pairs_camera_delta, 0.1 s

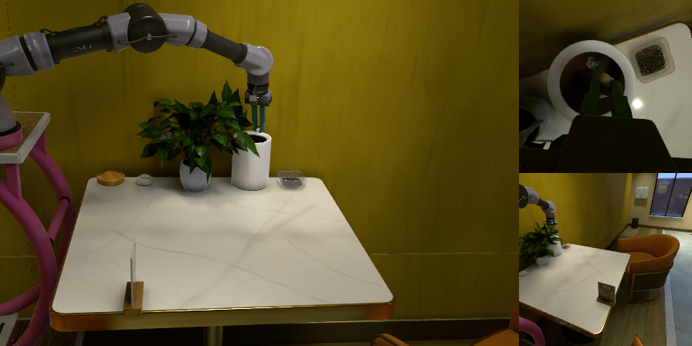R -3 -152 2006, 1 80 60, 96 16 -23, 12. Camera 1571, 6 -92 -38

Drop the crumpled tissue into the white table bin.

position x=-4 y=+0 z=+3 rotation rx=+0.1 ry=-0.4 rz=-0.1 grip=+30
